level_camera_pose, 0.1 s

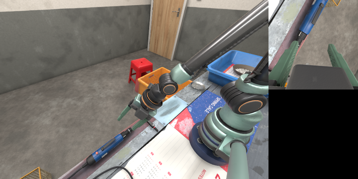R -27 383 246, -51 86 3, -81 -50 31, 59. Camera 1256, 0 65 76, 100 0 0
R493596311449586503419450531059

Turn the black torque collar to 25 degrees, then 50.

R494604312452588503428459556059
